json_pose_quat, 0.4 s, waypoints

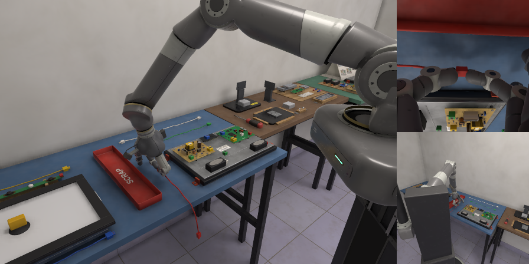R 584 -309 838, -17 -19 -97, 64 -76 3, 10, tips 0 -19 159, 30 96 176, 0 14 160, -30 95 176. Base. Camera 441 544 1447, 0 -89 -46, -100 -1 3
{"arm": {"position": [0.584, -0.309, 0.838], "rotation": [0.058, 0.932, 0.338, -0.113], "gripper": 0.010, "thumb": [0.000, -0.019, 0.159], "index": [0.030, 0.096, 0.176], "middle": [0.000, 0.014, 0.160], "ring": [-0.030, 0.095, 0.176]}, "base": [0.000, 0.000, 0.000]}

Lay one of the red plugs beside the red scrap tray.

{"arm": {"position": [0.596, -0.324, 0.812], "rotation": [0.067, 0.931, 0.339, -0.113], "gripper": 0.000, "thumb": [0.000, -0.014, 0.155], "index": [0.030, 0.095, 0.176], "middle": [0.000, 0.005, 0.155]}}
